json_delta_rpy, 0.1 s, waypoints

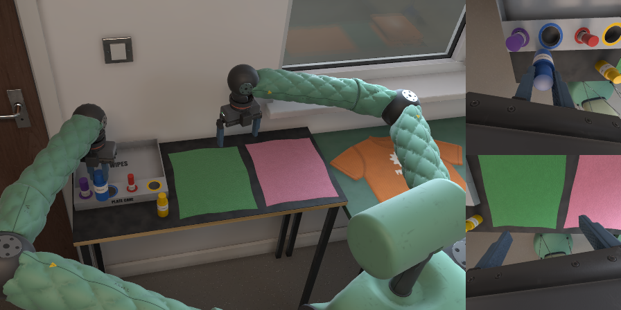R 746 -39 217, 0 0 -100, 0 -100 0, 110. L 828 375 149, -1 0 -100, -49 -87 0, 28. Base. Camera -204 567 1188, 62 -39 -68, -48 -88 7

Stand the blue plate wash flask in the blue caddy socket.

{"right": {"position": {"x": -0.2, "y": 0.6, "z": 0.2}, "rotation": {"roll": 0.0, "pitch": -0.1, "yaw": 0.0}}, "left": {"position": {"x": 32.9, "y": -28.1, "z": -11.1}, "rotation": {"roll": 0.1, "pitch": -0.3, "yaw": 0.1}, "grip": 0.16}, "base": {"forward": -0.3, "left": -0.3, "turn_left": 0.0}}
